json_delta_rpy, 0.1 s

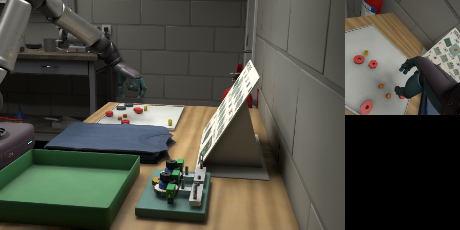R 399 456 99, 0 -1 -100, 99 13 0, 44, tips 15 17 124, 24 76 125, 6 76 125, -10 40 66, -21 39 59. Base. Camera 733 -1094 412, -11 97 -24, 99 11 2

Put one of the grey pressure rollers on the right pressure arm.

{"arm": {"position": {"x": -7.7, "y": 27.7, "z": -4.0}, "rotation": {"roll": 0.0, "pitch": 0.0, "yaw": 0.4}}}
